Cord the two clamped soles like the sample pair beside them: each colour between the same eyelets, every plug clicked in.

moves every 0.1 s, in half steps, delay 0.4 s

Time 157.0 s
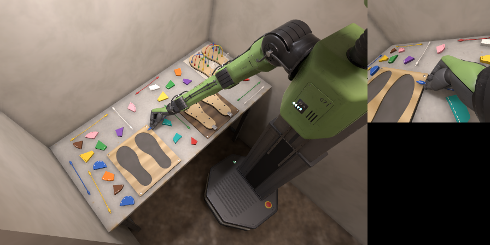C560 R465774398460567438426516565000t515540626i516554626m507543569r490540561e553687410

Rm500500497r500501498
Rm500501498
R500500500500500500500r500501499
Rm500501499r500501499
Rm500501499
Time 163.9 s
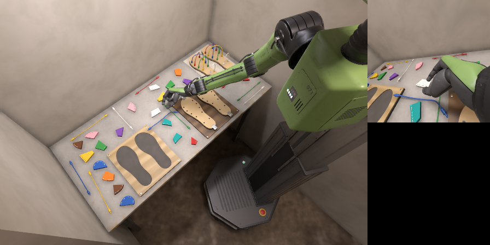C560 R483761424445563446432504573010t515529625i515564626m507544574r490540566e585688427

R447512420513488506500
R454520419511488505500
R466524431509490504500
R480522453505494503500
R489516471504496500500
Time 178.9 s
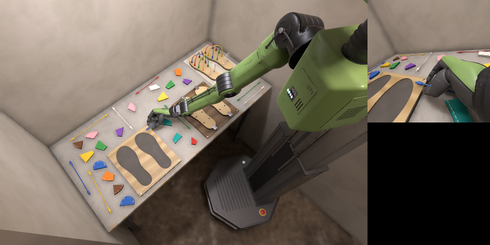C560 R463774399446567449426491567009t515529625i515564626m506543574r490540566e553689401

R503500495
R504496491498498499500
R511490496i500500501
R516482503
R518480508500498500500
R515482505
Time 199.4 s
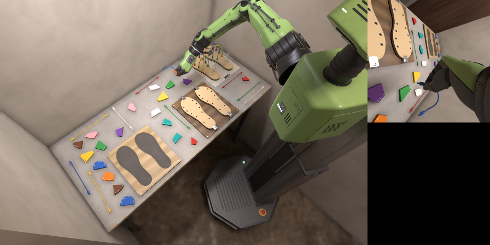C560 R502744468442580517478505403000t515538626i516554626m507544568r490541560e577649469

R507502510506494501500
hold
R502500501502500501500
R500500500
R501500498500500500500
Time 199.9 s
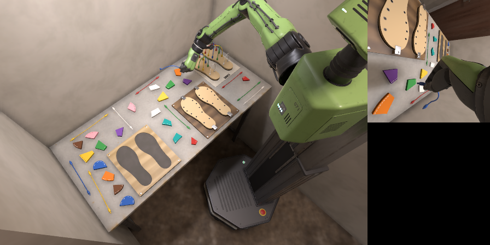C560 R505745474437575521491520402000t515538626i516554626m507544568r490541560e576647469

hold
hold
B500500506
B500500519
R498500499 B500500536
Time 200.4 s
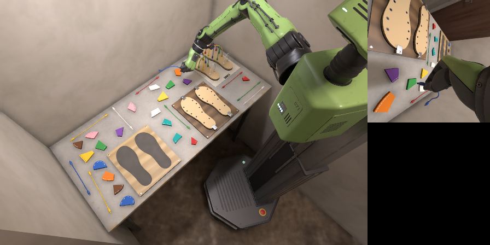C560 R505745474437575521491520402000t515538626i516554626m507544568r490541560e577647469

R495500497 B500500550
B500500561
R497498497 B500500568
B500500571
B500500569
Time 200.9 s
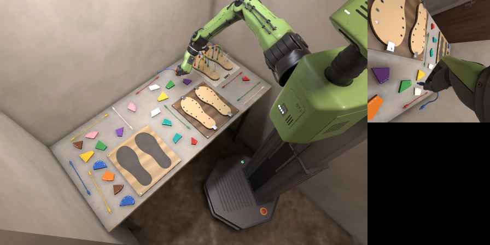C560 R494745463435575515500520402000t515538626i516554626m507544568r490541560e566647466

B500500563
B500500552
B500500539
B500500523
R503500503
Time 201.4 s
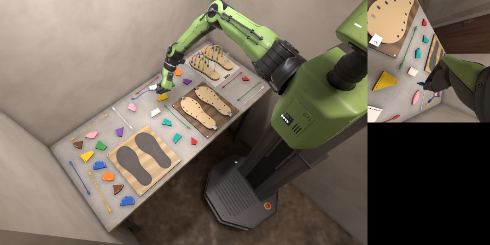C560 R469745429434575499525520405000t515538626i516554626m507544568r490541560e538647450

hold
hold
hold
hold
hold
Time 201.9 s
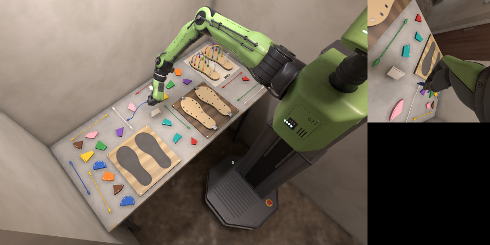C560 R463745418434575493532520407000t515538626i516554626m507544568r490541560e530647444

hold
hold
hold
hold
hold
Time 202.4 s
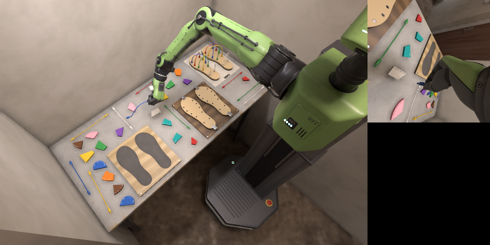C560 R463745418434575494532520407000t515538626i516554626m507544568r490541560e531647444

hold
hold
hold
hold
hold
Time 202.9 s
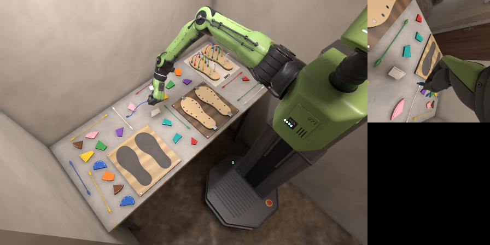C560 R463745418434575493532520407000t515538626i516554626m507544568r490541560e531647444

hold
hold
hold
hold
hold
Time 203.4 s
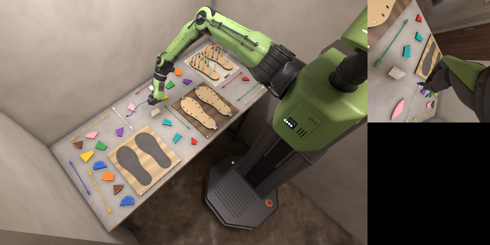C560 R463745418434575493532520407000t515538626i516554626m507544568r490541560e531647444

hold
hold
R502500501
R506502501500498500500
R516506503497494501500
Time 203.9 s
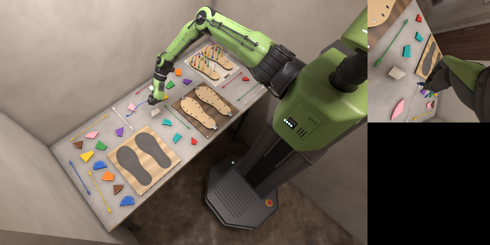C560 R464745418434575493532520407000t515538626i516554626m507544568r490541560e531647444

R532512508495490502500
R550516512491484505500
R569520519490476507500
R584518523488472508500
R594512526486470507500
R596504527487470509500t500510497i501493498
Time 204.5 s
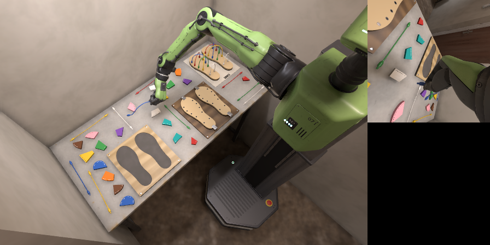C560 R468747419434574488537518409000t515538626i516554626m507544568r490541560e534649445

R594496526487470509500t500511496i501492497m500500499r500501499
R590488524487472509500t500512496i501491497m500500498
R577486520487476509500t500513496r500501498
R561486515490482508500
R540488510493488506500
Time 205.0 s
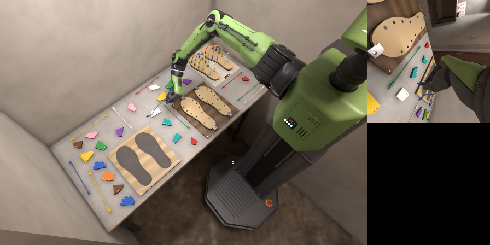C560 R491750425435566462558512420000t516538626i516554626m507544568r490541560e545653449

R524490505495492502500t500510497i501493498
R511496501i501494498r500500501
Rm500500501
R500500500r500499501
Rr500499501
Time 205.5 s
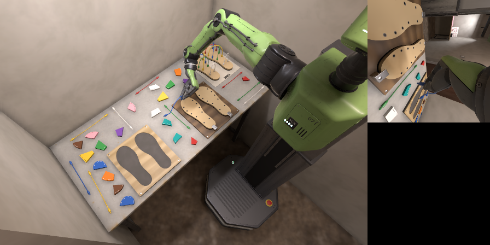C560 R508747429438557446571509430000t516539626i516554626m507544566r490542558e550653451

Rm500500501
hold
hold
hold
hold
